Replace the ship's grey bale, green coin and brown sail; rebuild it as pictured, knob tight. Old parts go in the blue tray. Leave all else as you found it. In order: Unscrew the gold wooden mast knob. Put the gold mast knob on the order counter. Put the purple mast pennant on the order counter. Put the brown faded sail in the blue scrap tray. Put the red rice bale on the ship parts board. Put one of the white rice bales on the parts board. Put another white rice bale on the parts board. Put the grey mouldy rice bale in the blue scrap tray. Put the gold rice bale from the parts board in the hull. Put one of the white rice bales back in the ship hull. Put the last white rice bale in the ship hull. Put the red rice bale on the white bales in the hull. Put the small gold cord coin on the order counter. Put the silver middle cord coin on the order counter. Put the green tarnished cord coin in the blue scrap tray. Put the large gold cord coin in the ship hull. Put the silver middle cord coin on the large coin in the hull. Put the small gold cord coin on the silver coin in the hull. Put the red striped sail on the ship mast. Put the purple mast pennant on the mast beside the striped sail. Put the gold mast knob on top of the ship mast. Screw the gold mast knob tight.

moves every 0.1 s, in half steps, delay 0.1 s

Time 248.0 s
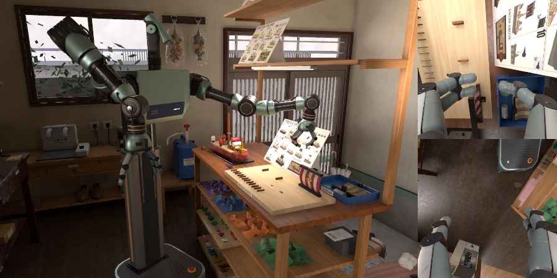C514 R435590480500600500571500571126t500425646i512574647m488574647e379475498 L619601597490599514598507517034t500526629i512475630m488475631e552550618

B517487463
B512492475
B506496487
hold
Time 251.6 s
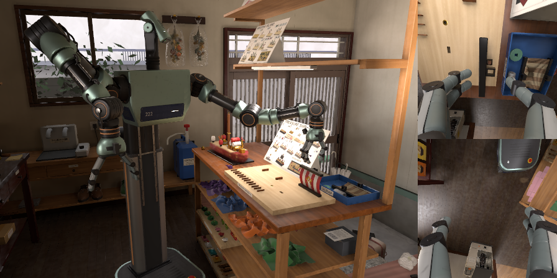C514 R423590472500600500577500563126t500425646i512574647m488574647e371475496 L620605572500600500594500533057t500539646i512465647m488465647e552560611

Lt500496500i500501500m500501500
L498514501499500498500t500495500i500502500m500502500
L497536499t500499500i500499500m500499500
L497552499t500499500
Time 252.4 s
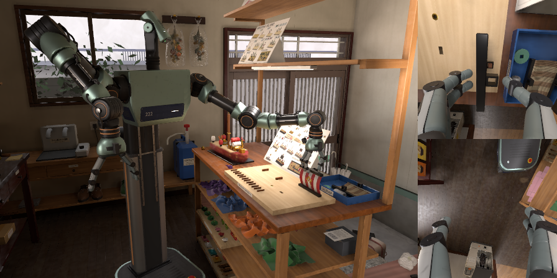C514 R423590472500600500577500563126t500425646i512574647m488574647e371475496 L620617571500600500594500533052t500536646i512466646m488466647e551562610

hold
Lt500498500i500502500m500502500
Lt500495500i500505500m500505500
Lt500495500
Lt500495500i500505500m500505500
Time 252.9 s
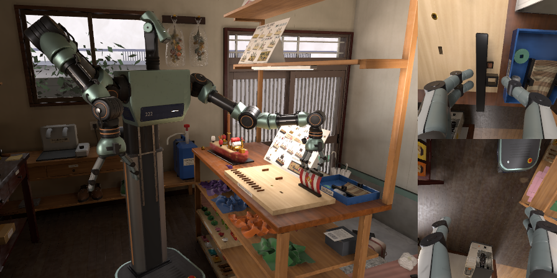C514 R423590472500600500577500563126t500425646i512574647m488574647e371475496 L620617571500600500594500533045t500532646i512469647m488470647e551562610

Lt500495500i500505500m500505500
Lt500495500i500505500m500505500
Lt500495500i500505500m500505500
Lt500499500i500505500m500505500
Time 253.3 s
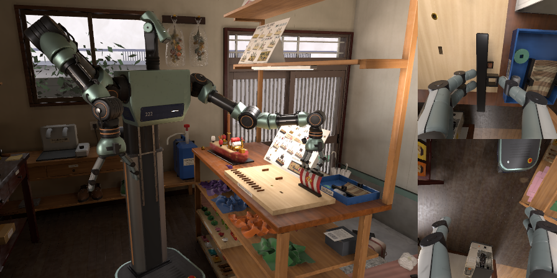C514 R423590472500600500577500563126t500425646i512574647m488574647e371475496 L620617571500600500594500533036t500527646i512475647m488475647e551562610

Lt500495499i500503499m500503499
Lt500489497i500507498m500507498
Lt500482494i500511497m500511497
Li500512497m500512497
Lt500483494i500513496m500513496
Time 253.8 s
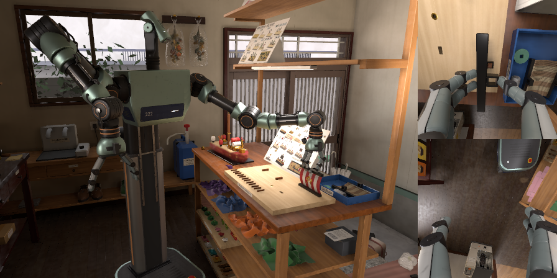C514 R423590472500600500577500563126t500425646i512574647m488574647e371475496 L620617571500600500594500533033t500525645i512475646m488475647e551562610

Lm500514496
hold
L498480501
L496458501
L492440507497502499500
L480438517497508497500
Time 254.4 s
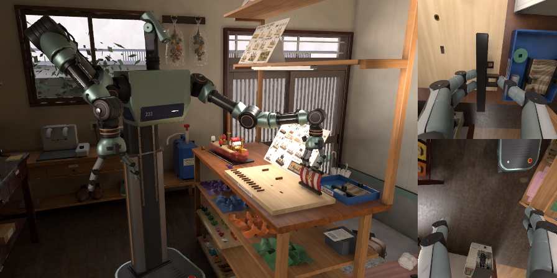C514 R423590472500600500577500563126t500425646i512574647m488574647e371475496 L620611571500600500594500533033t500525645i512475646m488475647e551562612

L466448530497512492500
L453462543498514488500
L445474550499516485500
L436478553501516483500
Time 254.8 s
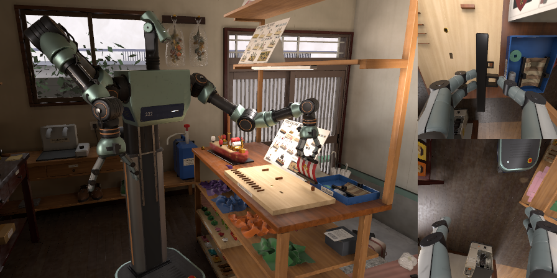C514 R423590472500600500577500563126t500425646i512574647m488574647e371475496 L613602578508600498597493525033t500525645i512475646m488475647e548571628

L427482552502516480500
L427486546502516480500
L439486538501514485500
L460488526501508491500
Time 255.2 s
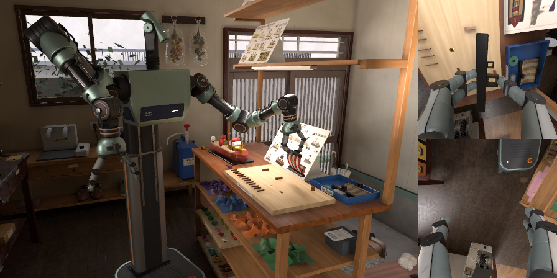C514 R422590472500600500577500563126t500425646i512574647m488574647e371475496 L599598588522597497597478513033t500525645i512475646m488475647e545572652

L481494513
L497498503500500500500
hold
hold
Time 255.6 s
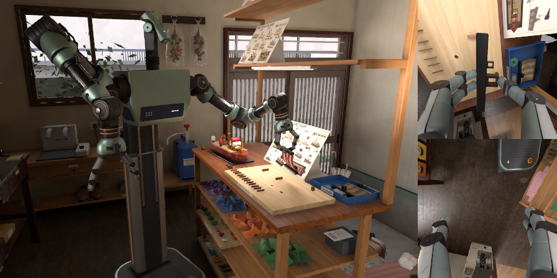C514 R423590472500600500577500563126t500425646i512574647m488574647e371475496 L596597590525597498596475511033t500525645i512475646m488475647e545571655

hold
L497498503
L497498503
hold
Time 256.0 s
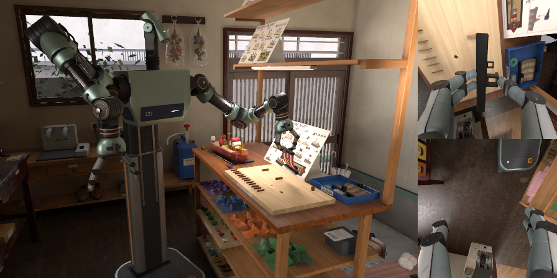C514 R422590472500600500577500563126t500425646i512574647m488574647e371475496 L596597590525597497596476511033t500525645i512475646m488475647e545570656

hold
hold
R498492501e504492499 L499492503e499496498
R498482501e504482499 L497482503e499484498
R496470501e504470499 L497468503e499472498
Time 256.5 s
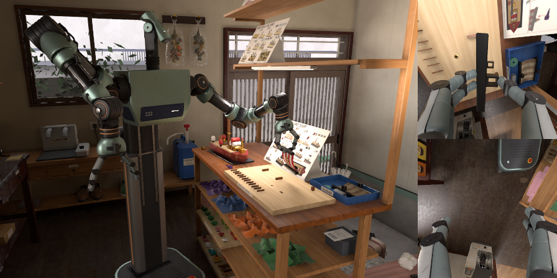C514 R423589472500600500577500563126t500425646i512574647m488574647e371473496 L596596590525597498596476511033t500525645i512475646m488475647e545569656

R497458503e504460499 L498458501e499462496
R497448503e503452501 L498448501e501456496
R498440501e499448504 L499440503e503452495
R498448501e501454504 L499446503e503456497
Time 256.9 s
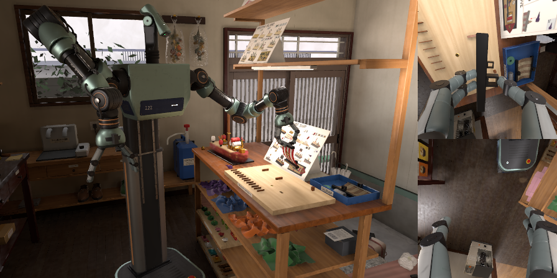C514 R423579472500600500577500563126t500425646i512574647m488574647e370464496 L596587590525597497596476511033t500525645i512475646m488475647e545559656

R499454503e504458501 L498454501e501460496
R497458503e504458499 L498456501e499460496
R498454501e504454499 L498454501e499458498
R496458501e506456498 L497456503e499458498
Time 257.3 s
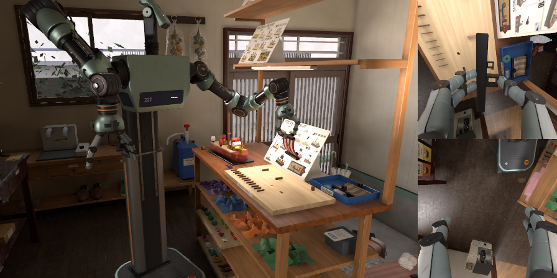C514 R423570472500600500577500563126t500425646i512574647m488574647e370455497 L596577590525597497596476511033t500525645i512475646m488475647e545550656

R496458501e506456498 L497456503e499458498
R497458503e506456498 L499456503e499460496
R499454503e504454501 L498454501e501458496
R499454503e506454500 L498454501e501458496
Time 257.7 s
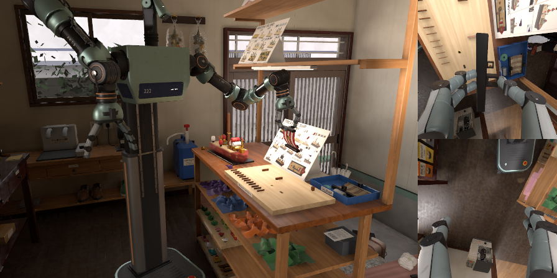C514 R422561472500600500577500563126t500425646i512574647m488574647e370446496 L596568590525597498596476511033t500525645i512475646m488475647e545541656

R498456501e504456501 L498456501e499460496
R496454501e504456499 L499454503e501458496
R496454501e504456499 L497452503e501458497
R497456503e506456498 L497454503e499458498
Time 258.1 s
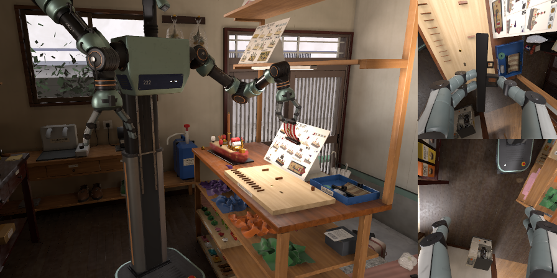C514 R423551472500600500577500563126t500425646i512574647m488574647e370436496 L596559590525597498596476511033t500525645i512475646m488475647e545532656

R497464503e509458495 L496462501e497462497
R498476501e513466494 L498476501e495472497
R498488501 L499488503
hold
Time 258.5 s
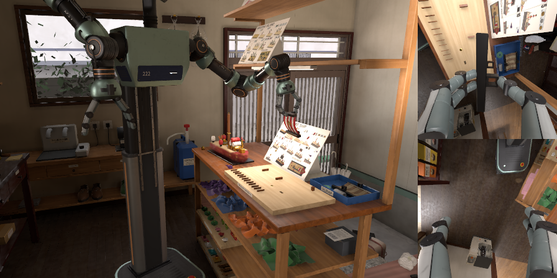C514 R423545472500600500577500563126t500425646i512574647m488574647e372430496 L596552590525597497596476511033t500525645i512475646m488475647e544525656

hold
hold
hold
hold
B495502506
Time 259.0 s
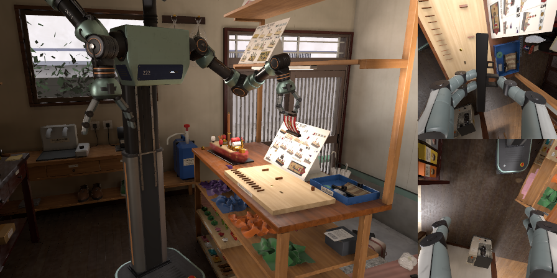C514 R423545472500600500577500563126t500425646i512574647m488574647e371430496 L596552590525597498596476511033t500525645i512475646m488475647e545525656

B486506517
B474510532
B463514546
B452518559
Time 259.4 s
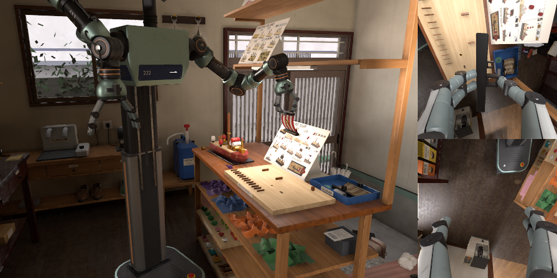C514 R429546477500600501573499568126t500425646i512574647m488574647e377430501 L594552606525597500595476517033t500525645i512475646m488475647e537525676

B446521566
B441522572
B440521574
B439521575
